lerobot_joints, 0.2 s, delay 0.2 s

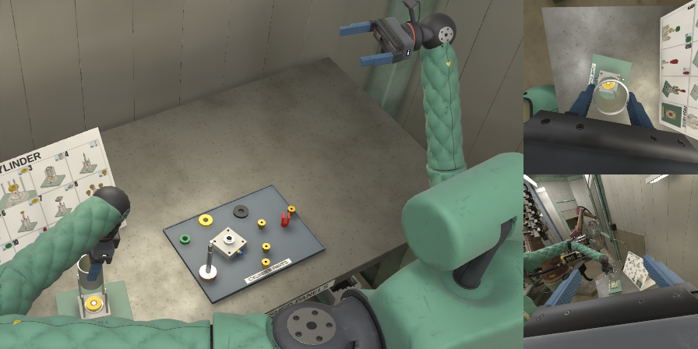R joints 42 18 1 111 -79 86 -24, 731 -159 681, 7 99 -7, 100 -8 -5, 110. L joints 79 71 -101 114 66 -82 -46, 646 487 216, 1 26 -97, 100 -7 -1, 56. Torso joints 831. Base. Camera -383 644 1656, 60 -33 -73, -37 -92 12
{"right_j1.pos": 42.4, "right_j2.pos": 17.8, "right_j3.pos": 0.7, "right_j4.pos": 111.2, "right_j5.pos": -78.7, "right_j6.pos": 85.9, "right_j7.pos": -23.9, "right_grip.pos": 100, "left_j1.pos": 79.1, "left_j2.pos": 70.9, "left_j3.pos": -101.0, "left_j4.pos": 114.1, "left_j5.pos": 66.1, "left_j6.pos": -82.5, "left_j7.pos": -46.1, "left_grip.pos": 51, "t1.pos": 830.9, "forward.pos": 0.0, "left.pos": 0.0, "turn_left.pos": 0.0}

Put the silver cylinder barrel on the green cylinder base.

{"right_j1.pos": 42.2, "right_j2.pos": 17.8, "right_j3.pos": 0.7, "right_j4.pos": 111.2, "right_j5.pos": -78.7, "right_j6.pos": 85.9, "right_j7.pos": -24.0, "right_grip.pos": 100, "left_j1.pos": 75.3, "left_j2.pos": 69.1, "left_j3.pos": -102.4, "left_j4.pos": 111.5, "left_j5.pos": 62.8, "left_j6.pos": -78.2, "left_j7.pos": -44.6, "left_grip.pos": 42, "t1.pos": 832.2, "forward.pos": 0.0, "left.pos": 0.0, "turn_left.pos": 0.0}
